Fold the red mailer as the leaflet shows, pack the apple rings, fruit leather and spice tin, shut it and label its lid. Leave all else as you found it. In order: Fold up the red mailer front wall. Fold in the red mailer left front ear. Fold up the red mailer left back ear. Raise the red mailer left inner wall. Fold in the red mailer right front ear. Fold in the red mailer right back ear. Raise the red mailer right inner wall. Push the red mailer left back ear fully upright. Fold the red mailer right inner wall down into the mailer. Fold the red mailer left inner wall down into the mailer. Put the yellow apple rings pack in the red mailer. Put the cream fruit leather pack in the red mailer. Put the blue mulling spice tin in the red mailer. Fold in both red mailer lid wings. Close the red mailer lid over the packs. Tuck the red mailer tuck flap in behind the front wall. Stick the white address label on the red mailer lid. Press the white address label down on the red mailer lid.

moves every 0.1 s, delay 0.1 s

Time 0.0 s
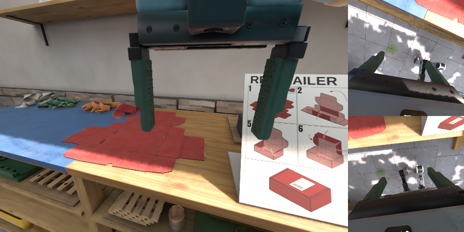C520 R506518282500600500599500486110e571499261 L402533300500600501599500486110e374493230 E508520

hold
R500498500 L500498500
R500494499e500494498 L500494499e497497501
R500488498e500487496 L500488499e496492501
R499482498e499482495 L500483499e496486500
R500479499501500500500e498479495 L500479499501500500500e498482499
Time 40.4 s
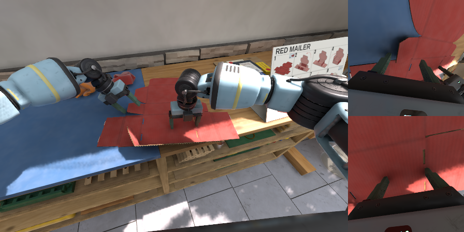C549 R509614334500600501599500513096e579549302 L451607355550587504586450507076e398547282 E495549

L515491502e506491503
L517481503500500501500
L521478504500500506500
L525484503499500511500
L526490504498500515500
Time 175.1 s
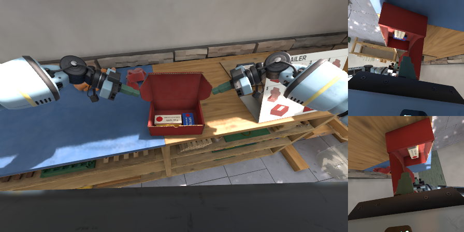C553 R535595348418558503497500400000e618563281 L465594346582557508490499600000e380551279 E499553

R471501502500492500500 L529501505500508500500
R476500505500493500500 L524500506500506500500
R482500504500495500500 L516500505500504500500
R491500502 L508500503
R506500499500502500500 L493500498500498500500
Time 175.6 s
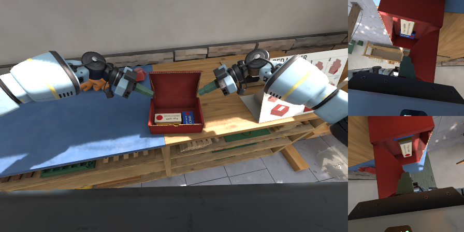C554 R523595349419558492509500400000e609564287 L477594347582557498502500600000e389551286 E499553

R521500496500506500500 L479500494500494500500
R531500496500508500500e526495481 L469500495500492500500
R534500500500509500500 L466500498500492500500
R535500506500508500500 L465500504500492500500
R532500509500506500500 L468500507500494500500
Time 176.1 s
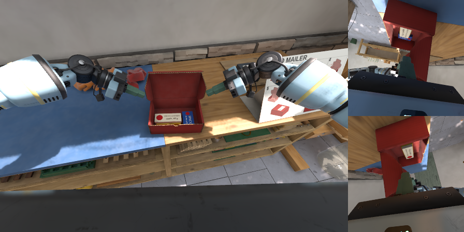C554 R536595348418558503497500400000e620562279 L464593346582557508490500600000e378550277 E499553

R520500507 L479501506500497500500e493497493
R507500503500501500500
hold
hold
R500499506501498500540 L500499506502502500540
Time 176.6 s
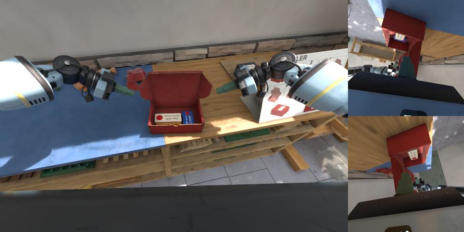C554 R543595350418558506493500400000e621561277 L457594348581557512486500599000e376550275 E499553

R499498512503495500540 L499498512503505500540
R499498515504494500540 L499498515503506500540
R499498515503494500540 L500497515503506500540
R500497515503494500527 L500497515504505500530
R499497514504494500500 L499498515504505501500
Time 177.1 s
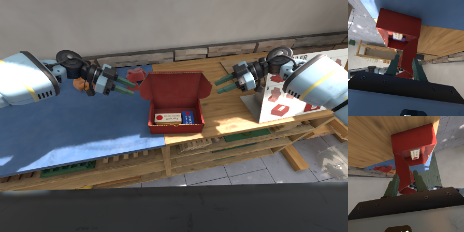C554 R543594357418557501502505400052e614562284 L457592354582557507495495600049e382551281 E499553

R499497514504494500500 L498498515504506501500
R498498514504494500500 L500497514504506500500
R495497511507492500500 L506497510507507500500
R489496506511491500500 L512496506511509501500
R484495502513491500500 L516495503514510501500
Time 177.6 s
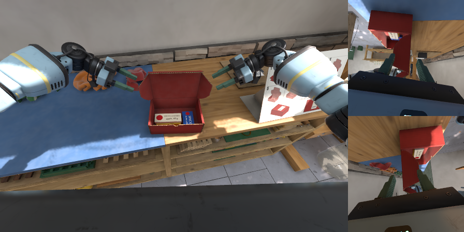C554 R541592364418557497515515402058e605561291 L458591361582557503507484598058e390552286 E499553

R482495499514490500500 L519495501515510500500
R480495498515490500500 L522495499515510500500
R478495497515490500500 L523495498514510501500
R477497493513491501500 L523497494512509501500
R479499491511492501500 L521499492511507500500
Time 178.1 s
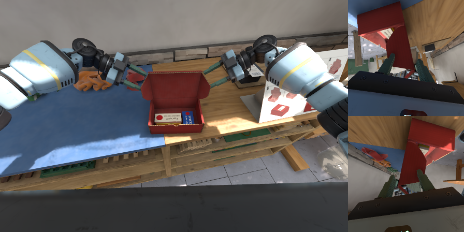C554 R531589363418558497532540414058e603562292 L469588361582557503525459588058e393552289 E499553

R488501493506495500500 L513500494
R495499497 L505499498502501500500
hold
hold
R500501499501500501500 L501501498501501499500e499497499
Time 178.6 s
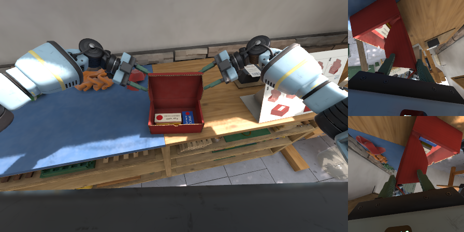C554 R526589360418558496537547419058e602562292 L473588359582558503530453583058e393553289 E499553

R496504492506496501500 L505504491506504500500e495500497
R493507484512492500500 L508507485512508500500e492504494
R494511482514490500500 L507511482514510500500e491508493
R496510484515490501500 L505511484515511500500e492508493
R497516485515489501500 L504515485514511501500e493511493
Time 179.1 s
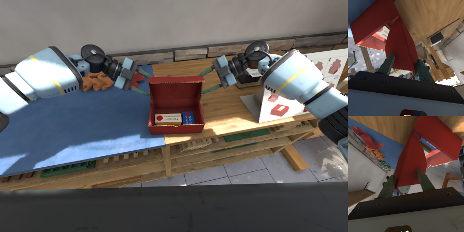C553 R524593355418558497545560433058e607566288 L476592353582557504539440570058e390555286 E499553

R498517485515489501500 L503517485514510501500e493512493
R499521484514490500500 L503520484514510500500e493513492
R498523484513491500500 L503523484514510500500
R498524486511492500500 L503524486511508501500
R499522489508494500500e504508493 L502523489509506501500
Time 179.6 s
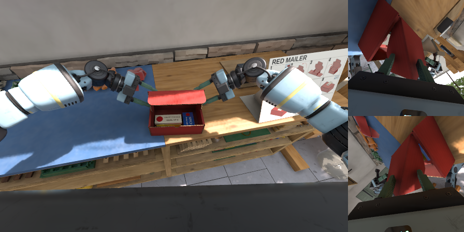C553 R523603346418557497554574460058e610573282 L477601345582557503550425543058e386562282 E499553

R499519492506495500500e502506495 L500520493506505500500
R499515495505496500500e501506496 L499516496504503500500
R501508498e501503497 L497512502
R504501499 L496509506
R515493501 L497509506
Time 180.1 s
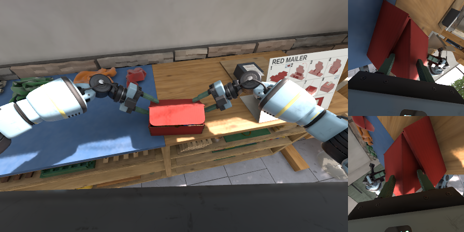C554 R524610343418558497556578471058e612575280 L477610343582557503553422534058e387566281 E499553

R525489503498502500500 L498513503500500501500
R526489506493506500500 L499512501
R520492508487508500500 L499511501
R515494509485510500500
R513494509485510499500 L499511502
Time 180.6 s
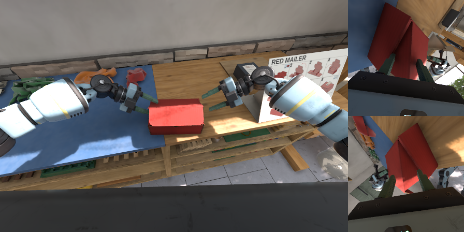C553 R534606345418557496553573457058e615571279 L476611344583556503552422533057e387567281 E499553

R513495508485510499500
R513495509485511500500
R513495509485511500500
R513495509486510499500
R508497506491506499500
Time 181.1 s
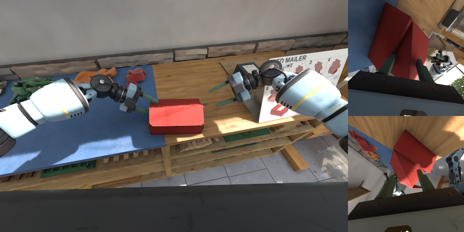C553 R542602350418557497541555427058e616568280 L476611344583556503552422533056e387567281 E499553

hold
hold
hold
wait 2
R499501503
hold
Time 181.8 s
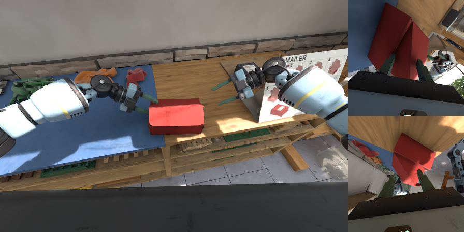C553 R543602350418558497540552425058e616568280 L476611344583556503552422533056e387567281 E499553

hold
R500501502
hold
R499500501500501499534
R494495494500506495500
R489489487501511490500
R487485482502513488500
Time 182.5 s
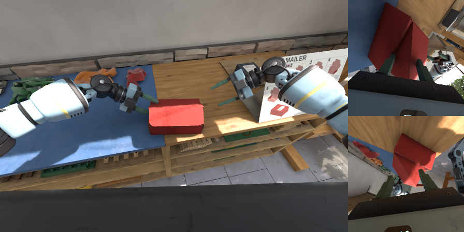C553 R540600347423564504538550422088e620565278 L476611344583556503552422534056e387567281 E499553

R487485482502514488500
R486486483501514488500
R485487484501514488500
R483488485501514488500e497481508
R480490487501514488500e491482514
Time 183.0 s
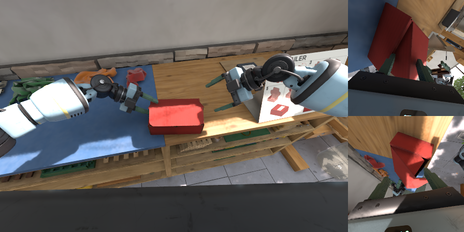C553 R533592337443579524527546415092e624555277 L476611344583556503552422534056e387567281 E499553

R474493490501514488500
R470496493501514488500
R465498496501514488500
R461501498501514487500
R460502499501514487500
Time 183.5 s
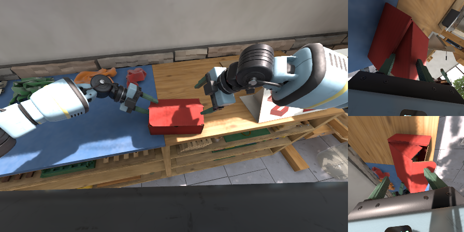C553 R518589333467587536517543411092e607549292 L476611344583556503552422534056e387567281 E499553

R459502499502514488500
R459502499502514488500
R461504498501513489500e433489520
R469510497501509492500
R480518497500504496500
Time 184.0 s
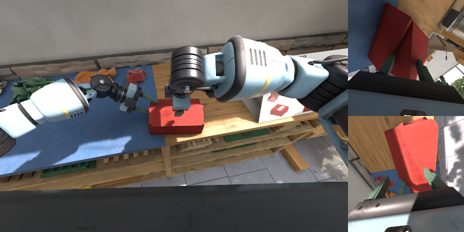C553 R497591331496590544504544410092e575544305 L476610344583556503552422534056e387567281 E499553

R491524502497501499500
R497528508494500500500
R499527513489500500500
R499524516485500500500
R499521518484500500500
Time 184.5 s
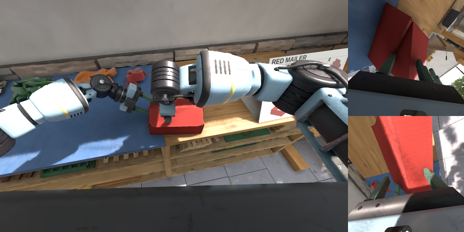C553 R493603334500594533503533406092e569551305 L476610344582557503553422533056e387567281 E499553

R499518518485500500500
R500519514489500500500
R500520510494500500500
R500520503502500500500
R501517498508500500500
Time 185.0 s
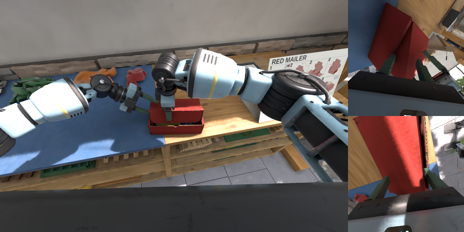C553 R493613340500599512503512401092e565556304 L476610344582557503553422533056e387567281 E499553

R501511498507500500500
hold
hold
hold
R501500494501500500500
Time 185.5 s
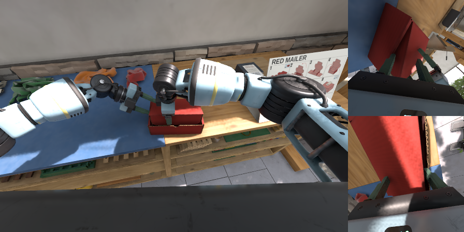C553 R493616339500598520503520402092e566557304 L476610344582557503553422533056e387567281 E499553

R501498487
R501498484499500500500
R500501485494500500500 L499509501
R499505489488500500500 L498506501
R499509492483500499500 L495500500500500500500
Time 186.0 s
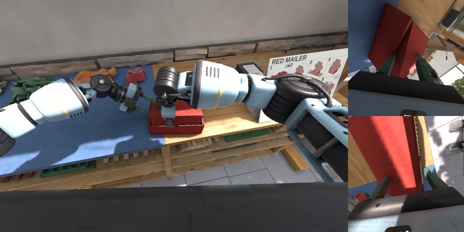C553 R493615332499599517503517401092e568557304 L476610344582557503553422533056e387567281 E499553

R499511495482500499500 L485492500
R500511496483499500500 L475484500
R500509498489500500500 L469476500
R500507498495500500500 L470476499
R500506499 L481486499
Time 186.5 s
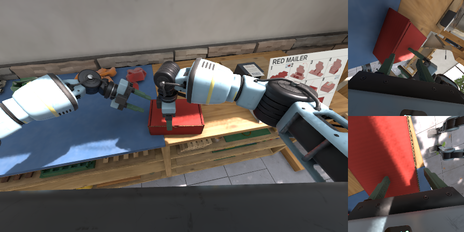C554 R493619331500600493503493400092e564560303 L466603343582557503553422533058e380562276 E499553

L493495500
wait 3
L500501501
hold
hold
L500501501
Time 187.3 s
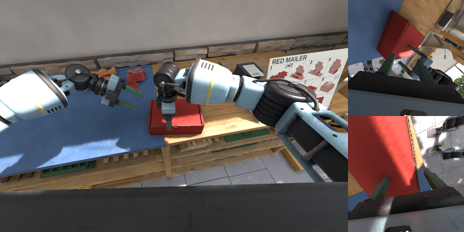C553 R493619331500600493503493400092e564560303 L462600343582557503553422533058e379562275 E499553

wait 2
R501486498498500500460 L484485501499500500482e492489495
R504468497498499500460 L472470501498497499500e486483490
R514457494499498500460 L482468504491489495500e488486490
R526460488500497500468 L502481506483482492500
R536465485501496500500 L515489509479478490500
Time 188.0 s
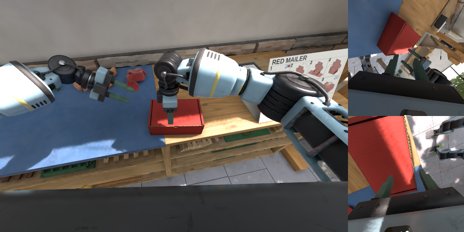C553 R498606329501600493505493400054e572553304 L456591344585553506545423546040e375557272 E499553

R539465485501495500500 L518490511478477489500
R539466484501495500500 L517493509478477488500
R538465483501495500500 L515493509478478488500
R535464482501495500500e536475489 L513494508477479487500
R531461481501494500500e532467488 L512493508477480486500
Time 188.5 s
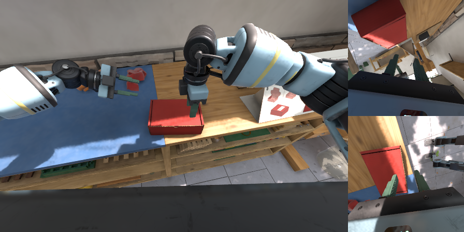C554 R518587320500600496514496401044e592543299 L464586349588540523503446584040e375557272 E499553

R524458480502493500500e526463487 L510494508477480486500
R518455479502493500500e519462487 L509495508477481485500
R514454479502493500500e516466487 L507496507477481484500
R511459480501493500500e511466487 L506497507476482484500
R506475488e506476491 L504496507477482483500
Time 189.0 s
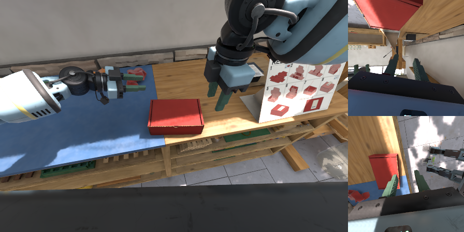C554 R529564309500600500526500403044e603524292 L469583353587529540461491592040e374555272 E499553

R502492496500499500500e503490496 L504498506477483483500
L502500506477483483500
R500500501 L501499507477483482500
L499500506478483481500
L498501504478484481500
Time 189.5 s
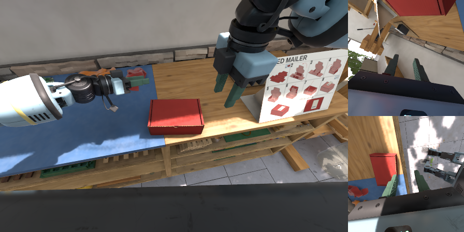C554 R530560307500600500528500404044e604521291 L470582357580522556441543568040e374554272 E499553

L496502504478484481500
L496503504479484480500
L495504503480483480500
L493506503480483479500
L492506502480483479500
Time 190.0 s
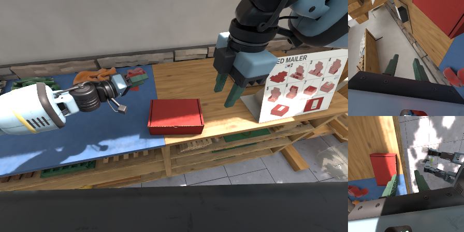C554 R530560307500600500528500404044e604521291 L468583359568519571451583525040e374559270 E499553

L491507501480483479500
L490506500481483478500
L488508500482483478500
L487510499483482477500
L486510497484482477500
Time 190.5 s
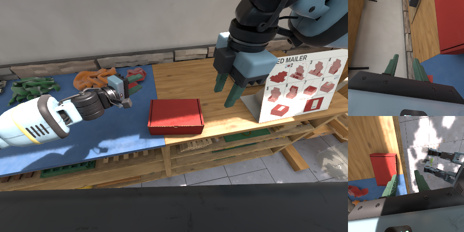C554 R530560307500600500528500404044e604521291 L462587359552521583489598482040e374570266 E499553

L485511496485482477500
L486510496486482479500
L491507497491488487500
hold
hold
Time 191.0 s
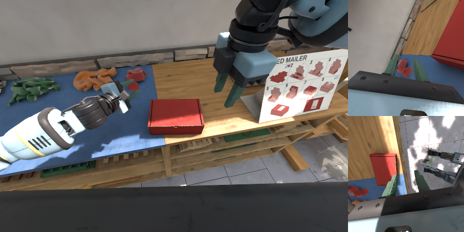C554 R530560307500600500528500404044e604522291 L456591357536526590529588463040e375578262 E499553

hold
L500500500500500500500
hold
R500500498
hold
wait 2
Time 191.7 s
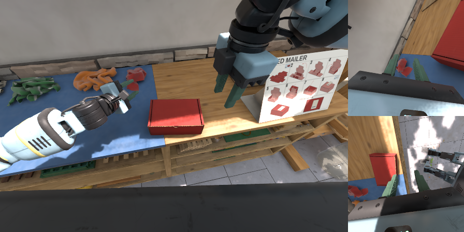C554 R530560307500600500528500404044e604521291 L456592357536526590529588463040e375578262 E499553

hold
Le498491504
Le496483507
Le496480508
Le497481508
R500500500 Le497481508
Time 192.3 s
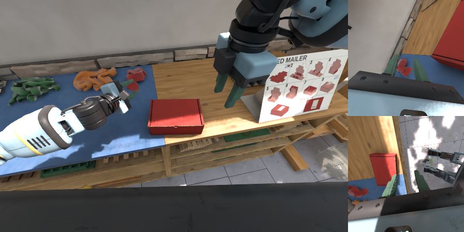C554 R530560307500600500528500404044e604521291 L456592357536526590529588463040e373570265 E499553

Le498481508
Le499484506
hold
hold
hold
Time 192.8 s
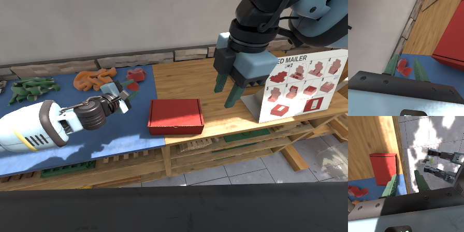C554 R530560307500600500528500404044e604522291 L456592357536526590529588463040e373564267 E499553

hold
hold
B501498498
B504495495
B508490491
B512485486
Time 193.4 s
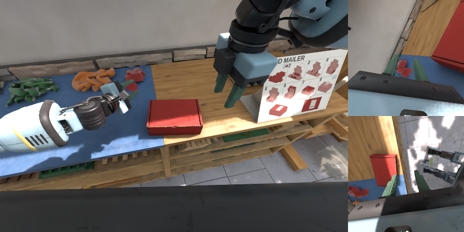C553 R530560307500600500528500404044e604522292 L456592357536526590529588463040e373564268 E499553

B516481481
R502500501 B519476477
B522472474
L501500501 B524469471
B526467469
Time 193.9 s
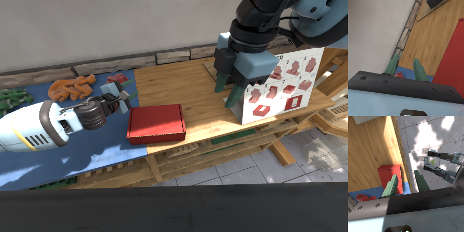C554 R530560307500600500528500404044e604521291 L456592357536526590529588463040e373564267 E499553

B527464466
B529462465
B530461464
B530461463
B530461463
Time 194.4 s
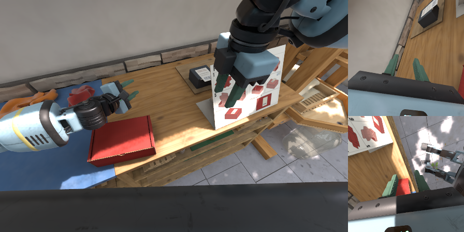C554 R530560307500600500528500404044e604521291 L456592357536526590529588463040e373564267 E499553

B529462464
B528464466
B526466467
B524469470
B522472473
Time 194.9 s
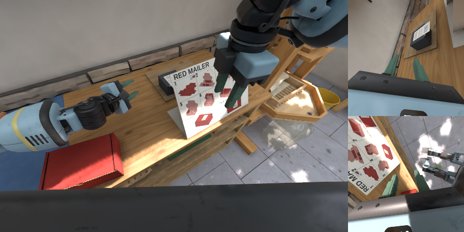C554 R530560307500600500528500404044e604521291 L456592357536526590529588463040e373564267 E499553

B520475477
B516479480
B513484484
B509489489
B506493494
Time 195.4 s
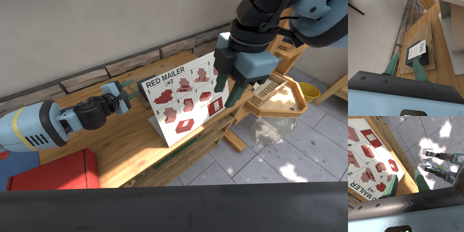C554 R530560307500600500528500404044e603521291 L456592357536526590529588463040e372564267 E498553

hold
hold
hold
hold
hold
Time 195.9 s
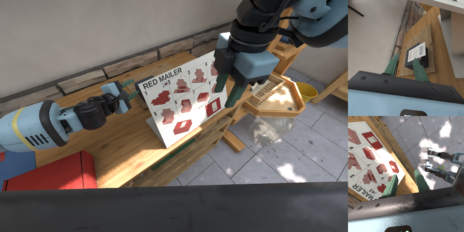C553 R530560307500600500528500404044e604522291 L456592358536526590529588463040e373564267 E499553

L503514500
L504527500500501500500
L505534500
L505530500
L503520499500501500500
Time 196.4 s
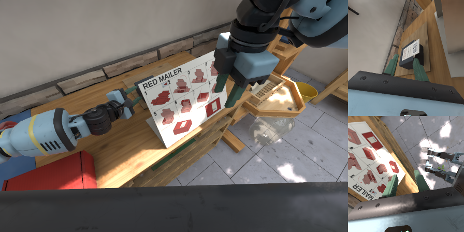C554 R530560307500600500528500404044e604521291 L458604358537526589528588463040e376572267 E499553

hold
hold
L500500500
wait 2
L500499500
hold
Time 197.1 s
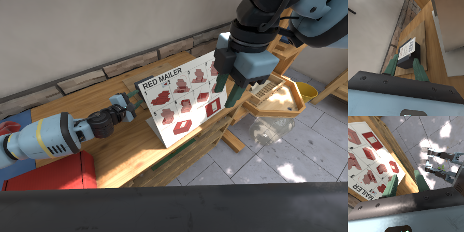C554 R530560307500600500528500404044e604521291 L458606358538526589528588462040e376573266 E499553

hold
hold
L508507507
L515515515
L519518519e522512516
L517516519e521510515
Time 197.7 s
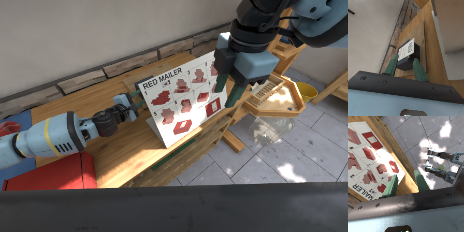C554 R530560307500600500528500404044e604521291 L462610362538526589528588462040e382577271 E499553

L513511518e518508513
L509508517e515505510
L508504517e514502510
L507503516e513502509
L504503510e508502505
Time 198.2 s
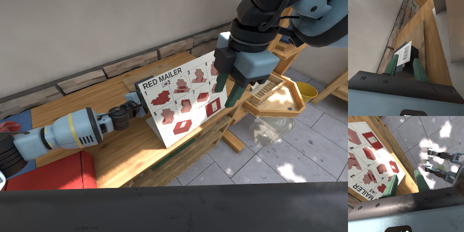C554 R530560307500600500528500404044e604522291 L468614372538526589528588463040e391580277 E499553

Le503500502
L500500500
hold
L500500500500500500460
L500499500
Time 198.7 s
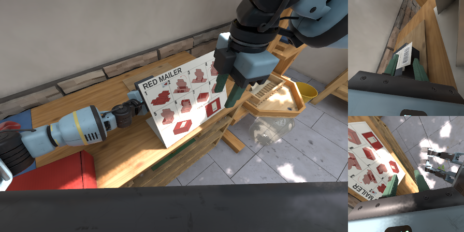C554 R530560307500600500528500404044e604522291 L469615373538526589528588462039e391580277 E499553

hold
L499498501
L499498501
hold
hold
